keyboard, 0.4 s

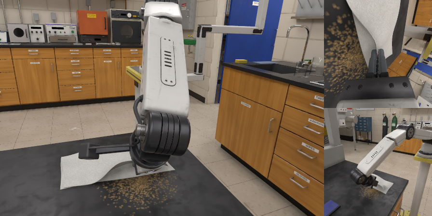R -42 263 409, -27 67 69, -25 -74 62, 2. Camera 1194, 1 34 94, 100 -4 0

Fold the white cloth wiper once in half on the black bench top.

> f11 i3 j1 x2
